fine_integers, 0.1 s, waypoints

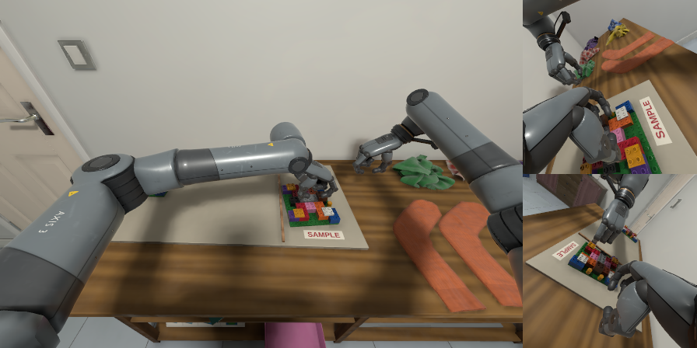R 648 -327 131, 0 1 -100, 4 100 0, 16, tips 17 23 108, 26 69 109, 6 44 75, -13 40 66. L 547 -137 108, 0 1 -100, -30 95 2, 18, tips 17 -22 107, 26 -71 109, 6 -44 75, -13 -40 67. Base. Head 3 38. Camera 137 5 505, 79 4 -61, 5 -100 0
64844,-32675,13098,-701,-31387,-78,1646,1715,2337,10752,2596,6882,10913,560,4382,7508,-1308,3983,6624,54668,-13712,10786,4798,-31020,-234,1850,1689,-2231,10737,2614,-7069,10903,560,-4392,7483,-1310,-4021,6665,0,0,0,496,6560

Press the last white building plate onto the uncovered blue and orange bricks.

64923,-32664,13046,-697,-31369,-123,1623,1682,2314,10752,2569,6891,10908,560,4424,7460,-1323,3976,6693,53804,-6616,11613,4787,-30989,-319,1903,1679,-2225,10729,2574,-6945,10893,560,-4394,7412,-1326,-4026,6682,0,-1,8,404,6559
